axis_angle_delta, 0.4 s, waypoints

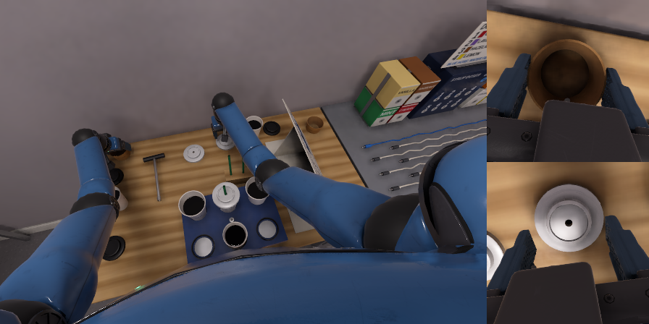R 672 -80 68, 20 0 -98, 0 -100 0, 76. L 721 388 41, 44 0 -90, -1 -100 0, 76. Base. Head -14 60. Camera 95 -16 814, 48 -12 -87, -25 -97 0

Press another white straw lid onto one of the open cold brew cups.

right position: 0.0 0.0 0.0
left position: -12.5 -6.6 3.1; rotation: 0.00 0.01 -1.00 20.5; gripper: 7.4
base: 0.0 0.0 0.0
